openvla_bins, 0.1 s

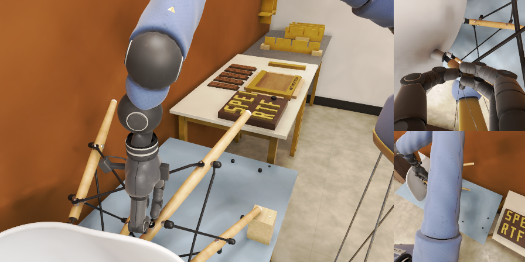R -109 192 671, -4 86 52, 12 -51 85, 1, tips 0 -13 159, 15 9 160, -15 12 161. Base. Camera 889, 0 -86 -51

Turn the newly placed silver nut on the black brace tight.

128 127 129 128 161 148 0 128 130 127 128 126 127 128 126 128 128 128 128
